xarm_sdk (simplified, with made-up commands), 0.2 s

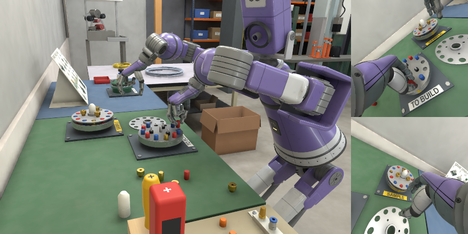R 556 -278 152, 0 0 -100, 96 -29 0, 57, tips 15 11 125, 24 83 126, 6 83 126, -10 40 66. L 415 -74 86, 0 0 -100, -100 0 0, 8, tips 16 -34 124, 24 -57 126, 6 -57 126, -10 -43 56. Base. Camera 702 799 436, -28 -90 -34, -96 29 2
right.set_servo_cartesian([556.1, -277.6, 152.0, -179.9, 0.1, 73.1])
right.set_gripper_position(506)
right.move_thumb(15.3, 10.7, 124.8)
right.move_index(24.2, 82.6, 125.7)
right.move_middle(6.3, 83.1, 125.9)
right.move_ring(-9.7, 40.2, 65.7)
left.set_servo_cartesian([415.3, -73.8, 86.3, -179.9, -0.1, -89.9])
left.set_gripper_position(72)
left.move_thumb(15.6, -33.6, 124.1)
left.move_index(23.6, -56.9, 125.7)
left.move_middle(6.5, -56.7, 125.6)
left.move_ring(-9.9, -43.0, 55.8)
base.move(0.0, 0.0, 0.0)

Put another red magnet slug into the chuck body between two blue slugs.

right.set_servo_cartesian([556.1, -277.6, 152.1, -179.9, 0.1, 73.1])
right.set_gripper_position(508)
right.move_thumb(15.4, 10.5, 124.8)
right.move_index(24.1, 82.2, 125.7)
right.move_middle(6.3, 82.7, 125.8)
right.move_ring(-9.7, 40.2, 65.8)
left.set_servo_cartesian([416.5, -73.0, 81.3, -179.9, -0.1, -89.9])
left.set_gripper_position(0)
left.move_thumb(16.3, -42.5, 121.4)
left.move_index(22.6, -52.0, 124.2)
left.move_middle(6.2, -51.8, 123.5)
base.move(0.0, -0.1, 0.0)
